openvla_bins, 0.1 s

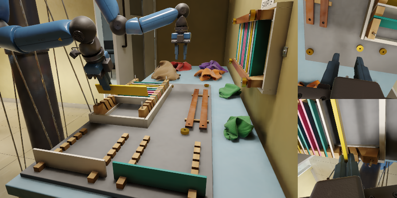R -154 -48 729, 16 68 71, -23 73 -65, 5. L 170 -223 1047, 3 95 33, -96 -6 28, 32. Base. Camera 328, -3 -95 -32

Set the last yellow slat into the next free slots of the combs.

130 131 136 129 130 128 0 128 128 128 128 128 128 86 128 128 128
